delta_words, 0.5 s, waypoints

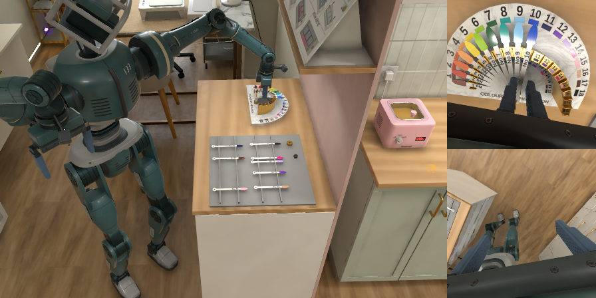R -381 685 707, 0 100 0, -68 0 -73, 110. L 186 1120 1595, 0 100 1, -5 1 -100, 16. Base. Camera 1191, -1 68 73, 100 1 0

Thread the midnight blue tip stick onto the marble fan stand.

R right 0 L left 47 up 37 near 73 tipaway 0 open 14 B500500500
